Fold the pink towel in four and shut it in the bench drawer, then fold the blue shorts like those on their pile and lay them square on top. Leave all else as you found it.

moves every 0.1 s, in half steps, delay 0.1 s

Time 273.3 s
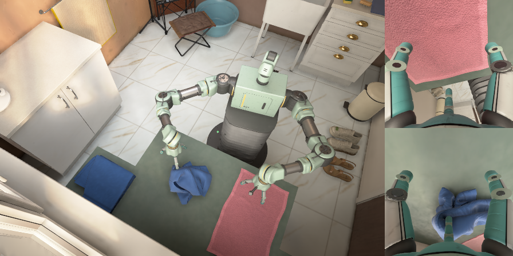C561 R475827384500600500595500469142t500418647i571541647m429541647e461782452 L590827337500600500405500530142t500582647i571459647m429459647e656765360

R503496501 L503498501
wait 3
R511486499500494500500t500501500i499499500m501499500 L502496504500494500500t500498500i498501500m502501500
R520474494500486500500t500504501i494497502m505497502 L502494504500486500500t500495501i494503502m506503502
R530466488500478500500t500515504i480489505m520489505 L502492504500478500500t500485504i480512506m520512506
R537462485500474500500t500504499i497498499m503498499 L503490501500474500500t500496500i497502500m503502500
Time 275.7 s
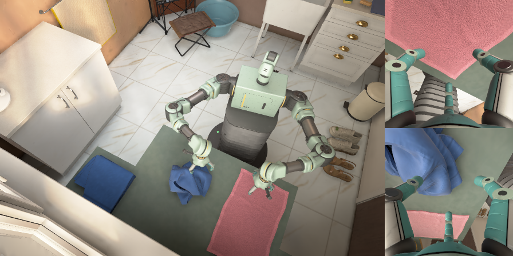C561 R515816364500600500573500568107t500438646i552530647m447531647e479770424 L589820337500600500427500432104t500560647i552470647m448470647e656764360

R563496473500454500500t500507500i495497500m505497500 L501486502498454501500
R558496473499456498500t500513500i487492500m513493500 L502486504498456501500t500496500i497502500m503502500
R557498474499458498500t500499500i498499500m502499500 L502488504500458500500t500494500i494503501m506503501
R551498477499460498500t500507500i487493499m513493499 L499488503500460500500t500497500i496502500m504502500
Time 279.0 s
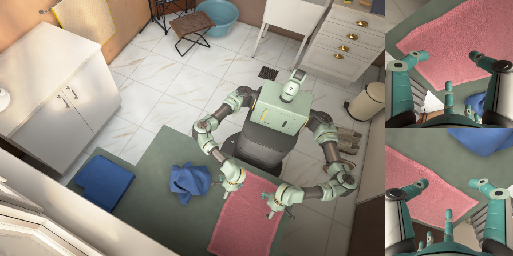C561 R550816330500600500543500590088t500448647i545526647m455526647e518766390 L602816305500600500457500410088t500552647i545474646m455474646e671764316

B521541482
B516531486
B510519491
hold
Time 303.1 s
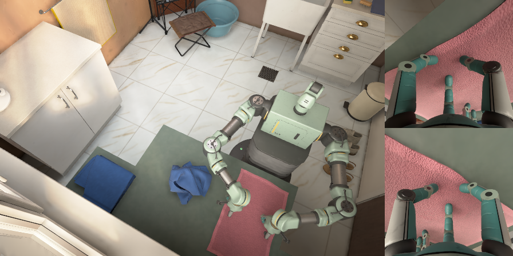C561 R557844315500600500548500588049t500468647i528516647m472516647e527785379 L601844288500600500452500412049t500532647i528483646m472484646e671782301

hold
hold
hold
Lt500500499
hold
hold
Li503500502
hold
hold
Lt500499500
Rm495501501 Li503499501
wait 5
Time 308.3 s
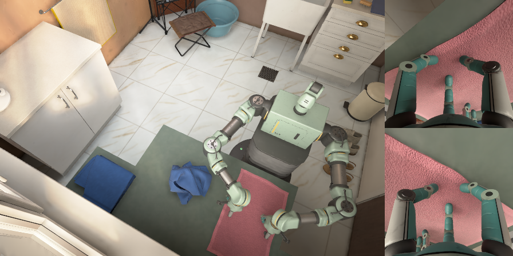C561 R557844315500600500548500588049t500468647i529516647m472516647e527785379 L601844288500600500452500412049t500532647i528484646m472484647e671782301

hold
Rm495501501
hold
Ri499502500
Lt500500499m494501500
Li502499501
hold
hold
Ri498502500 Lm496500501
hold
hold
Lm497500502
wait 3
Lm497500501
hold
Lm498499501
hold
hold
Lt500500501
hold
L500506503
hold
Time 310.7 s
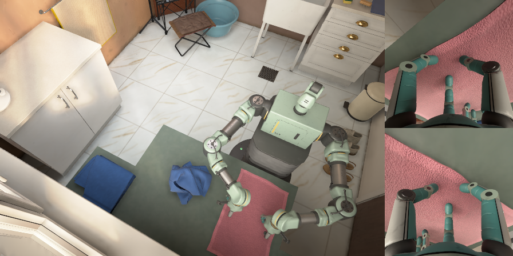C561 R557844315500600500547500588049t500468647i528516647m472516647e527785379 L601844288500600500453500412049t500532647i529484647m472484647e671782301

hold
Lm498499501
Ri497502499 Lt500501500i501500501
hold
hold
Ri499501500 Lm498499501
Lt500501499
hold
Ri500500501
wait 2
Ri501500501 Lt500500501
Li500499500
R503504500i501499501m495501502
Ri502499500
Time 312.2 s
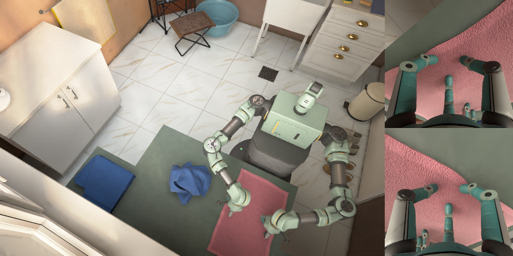C561 R557844315500600500548500588048t500467646i527517646m472516647e527785379 L601844289500600500453500412050t500532647i529484647m472484646e670782301

Rt500500499 Lm498499500
Li499500499
hold
Li499500500
Ri502499500
Rt500501501i502499501
Rm494502501 Li498500500
Ri503499501
Lm498499501
hold
Ri503498500 Li498500501
hold
Lm499499502
hold
Rm494502501 Li497500500
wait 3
Lm499498500
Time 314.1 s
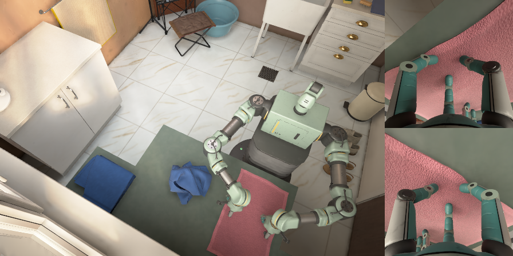C561 R557844315500600500548500588049t500468646i528516647m472516646e527785379 L601844288500600500452500412050t500532647i529484647m472484647e670782301

Ri503499501
hold
Li497500499
Rm494501501
Rt500500499
hold
Li496501500
hold
hold
Rt500500501
Li496501499
hold
R503504500m494502502
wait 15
Li497500500
hold
Lt500501499
hold
hold
Rm495502501
hold
Lt500500501
Rt500500499
Li498500500
Lm500499501
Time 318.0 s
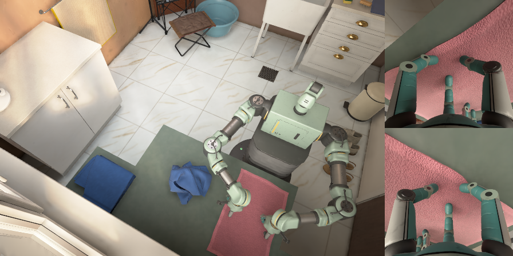C561 R557844315500600500548500588049t500468646i528516647m472516646e527785378 L601844288500600500453500412049t500533646i528484647m472484647e670782301

hold
hold
Rt500500501
hold
hold
hold
hold
hold
Rm494502502
Lm500499500
Lt500500501
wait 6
Lt500501499
Ri502500501m494502501
hold
hold
hold
Li498500499
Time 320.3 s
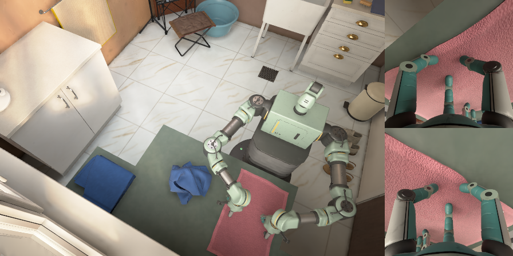C561 R557844315500600500548500588049t500468647i528516647m472516647e527785378 L601844289500600500453500412049t500533647i528484646m472484646e670782301

hold
L500506503t500500501
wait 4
Li497500500
hold
Li497500501m500499501
Ri502500500
hold
hold
R503504500
Lt500501500
hold
Rm493502501 Li497500499
hold
Ri502499501
hold
Lm499500500
Rm494502502
hold
Rt500499500
hold
hold
hold
Lt500500499
hold
Rm495502501 Lm500500501
hold
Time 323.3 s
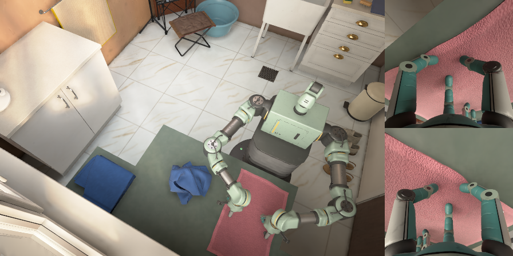C561 R557844315500600500548500588049t500468646i528516647m472516647e527785378 L601844289500600500452500412049t500533646i528484646m472484647e670782301

hold
Ri501499500 Lt500500501
hold
hold
hold
hold
Li498500500
hold
Lm499500501
hold
hold
hold
hold
Rm495502502
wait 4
Lm498499500
Rm495502501
R503504500i500499500
Rt500500501 Li497500501
hold
hold
Li498500500
Ri500499501
hold
hold
Rt500500499 Lm499500501
hold
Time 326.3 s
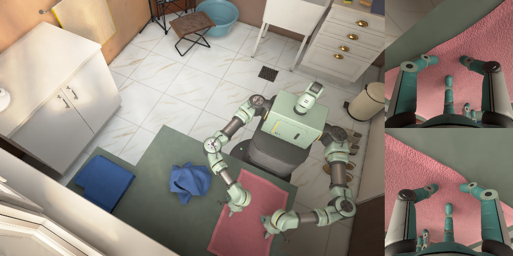C561 R557844315500600500548500588049t500468647i528516647m472516647e527785378 L601844289500600500452500412049t500532647i528484647m472484646e670782301

Ri500499500
hold
Li498500499
hold
hold
hold
hold
Rt500499501 Lm498500501
hold
Ri499499499
Rm495501501
L500506503
hold
hold
hold
Rt500499500 Li498500500
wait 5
Ri499500501 Li499500501
hold
hold
hold
hold
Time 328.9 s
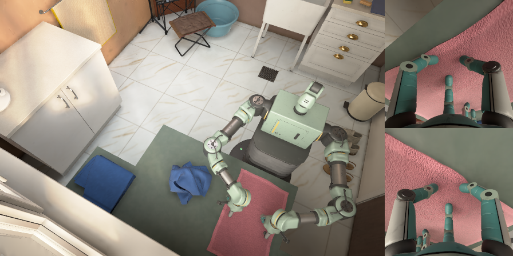C561 R557844315500600500548500588049t500467647i528516647m472516647e527785378 L601844289500600500453500412049t500533647i528484647m472484647e670782301

hold
hold
Lm497499501
Ri499500500 Li499499500
hold
hold
Rm496501501
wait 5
Rt500500499i500500499
hold
hold
hold
Rt500500501i499500500
Li499499500
Li499499499
hold
Ri499500501 Lm496500501
hold
Lt500500499
L500504503
R503502500 Li499500501
hold
Lt500500501
hold
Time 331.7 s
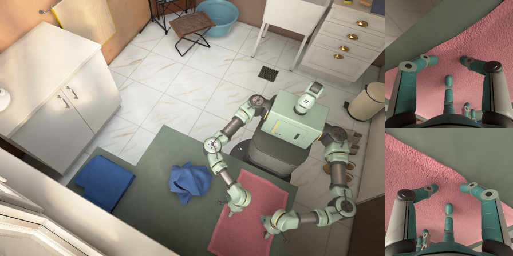C561 R557844315500600500548500588049t500468647i528516647m472516647e527785378 L601844289500600500452500412049t500532646i528484647m472484647e670782301

hold
Ri498500500
hold
hold
R504500502 L500502503
hold
hold
hold
R503498500 L500500503
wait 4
R503498500 L500500503
Ri500499499
hold
R501498502
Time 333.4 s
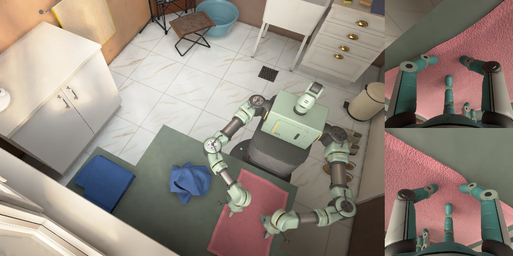C561 R558844314500600500548500588049t500468647i527516646m471517647e527784378 L601844289500600500452500412049t500532647i528484647m472484647e670782301

Ri501500500m498501500
hold
hold
L501498504
R501496502t500499500 Lm497499500
Rm499500500 Li499500499
L500498503
hold
Rm500500501
Rt500501500
Li500500501
Rm501500500 Li501500501m499500501
R500496503 L501496502
Lm500500501
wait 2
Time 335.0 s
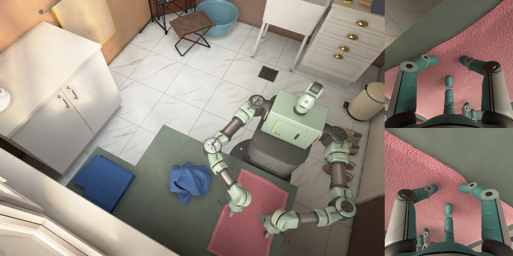C561 R558844314500600500548500588049t500468647i528516646m471517647e527784378 L601844289500600500452500412050t500532647i528484647m471484647e670781301

hold
Lm501500499
hold
hold
R501496502 L501496502
R503494503
L501494502
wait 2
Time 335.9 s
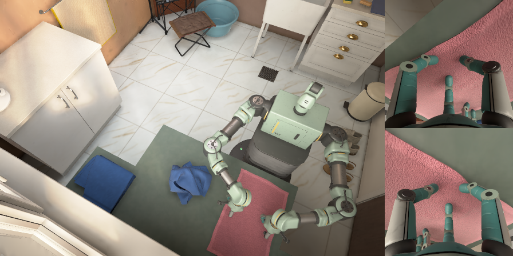C561 R558843315500600500548500588049t500468647i528516646m471517647e527784378 L601843289500600500452500412049t500532647i528484647m472484646e670781301

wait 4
R501496502
R501494502 L501494504
hold
hold
L501496502
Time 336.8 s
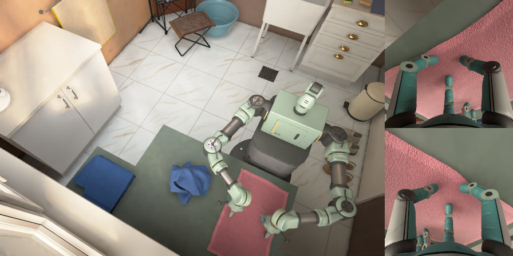C561 R558843315500600500548500588049t500468647i528516646m471517647e527784378 L601843289500600500452500412049t500532647i528484647m472484646e670781301

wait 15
R500494503 L501494502
R500490503 L501490502
R500484503 L501486502
R501482502 L501482502
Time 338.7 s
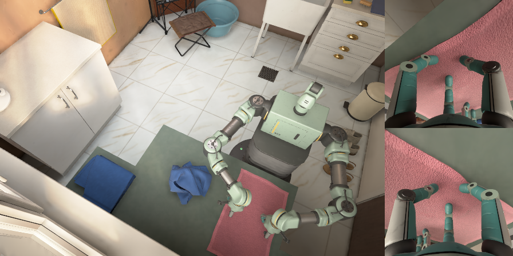C561 R558842315500600500548500588049t500468647i528516646m471517647e527783378 L601843289500600500452500412049t500532647i528484647m472484646e670781301

R501480502 L501480502
R501480502 L501480502
R501482502 L501482502
R501484502 L501484502
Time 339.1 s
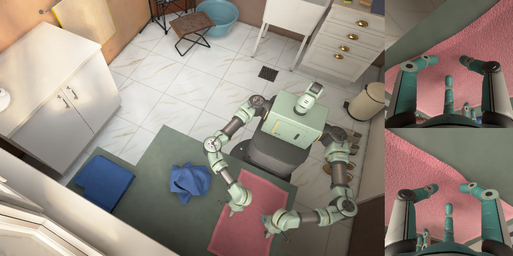C561 R558840315500600500548500588049t500468647i528516646m471517647e527782378 L601840289500600500452500412049t500532647i528484647m472484646e670779301

hold
hold
hold
hold
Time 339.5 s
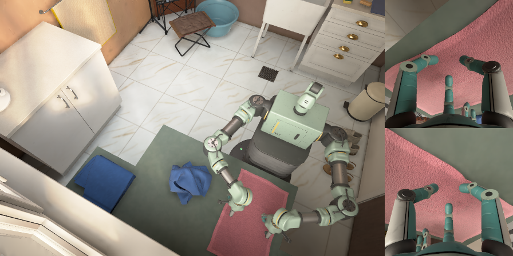C561 R558838314500600500548500588049t500468647i528516646m471517647e527781378 L601838289500600500452500412049t500532647i528484647m472484646e670778301

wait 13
R500500503t500493500i506504500m495503499 L503500503t500507500i506497500m495497500
R500504503 L503504503
R501508504 L503510503i505497500m495497500
R501512504 L503514503
R501514504 L504516502
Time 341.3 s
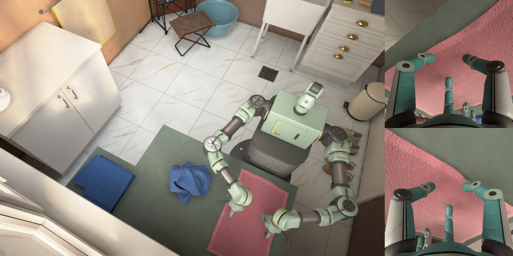C561 R557839315500600500548500588061t500461647i533519646m467519646e527781378 L601840289500600500452500412062t500539647i533481647m467481646e671778301

R500514503 L504514502
R500512503 L503512500
R500510503 L501510502
R500508503 L501508502
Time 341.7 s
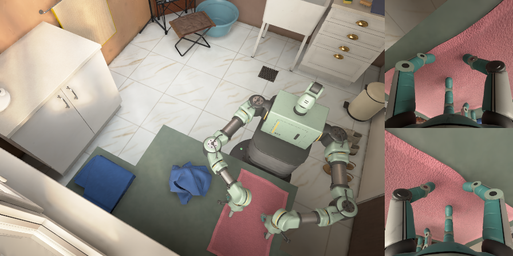C561 R557842315500600500548500588062t500461647i534520646m466519646e527783379 L602842289500600500452500412063t500539647i534481647m466480646e671780301

R501506504 L503506503
R501506504 L503506503
R501506504 L503506503
R501506502 L501506502
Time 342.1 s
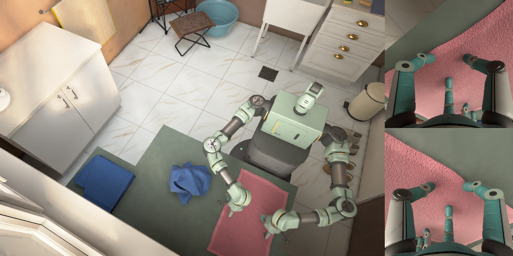C561 R557843315500600500548500588062t500461647i534520646m466519646e527784379 L602844289500600500452500412063t500539647i534481647m466480646e671781301

R501506502 L501506502
hold
hold
Ri500500501
Rm499500501
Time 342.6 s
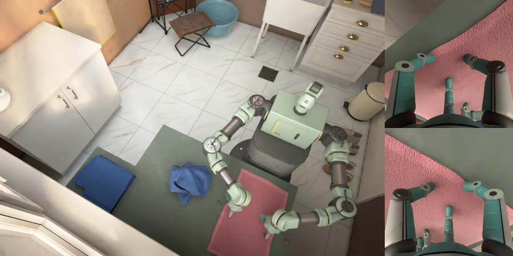C561 R557844315500600500548500588062t500461647i533520647m466519647e527784379 L602844289500600500452500412063t500539647i534481647m466481646e671782301

hold
Ri501500501 Lt500499500m501500501
Rt500505500i496497500m504498500 Lt500495500i496502500m504502500
hold
Rt500505500i495497500m505497500 Lt500495500m505502500
Rt500505500m505497500 L501504502t500494500i495502500
Rt500505500i495497500m505497500 Lm505502500
